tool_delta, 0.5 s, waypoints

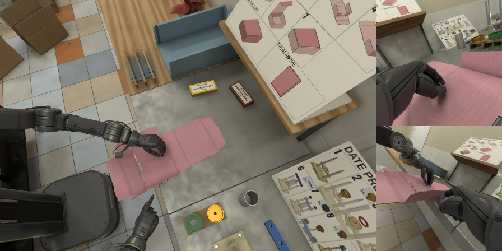R -165 790 15, -3 87 48, 49 -41 77, 0, tips 27 67 78, 19 88 105, 4 34 54, -8 32 49, -17 30 47. L -134 803 223, 40 85 -33, -92 36 -17, 3, tips 13 -32 104, 18 -48 105, 4 -47 105, -11 -48 102, -23 -50 92. Base. Camera 1641, -2 92 40, 100 2 0

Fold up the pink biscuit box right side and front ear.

R514474509506505494500t500500500i500500500m500500500r500500500l500501499 L495504511498500498514t496515502i499500500m500501500r499494503l500500500 B500500500
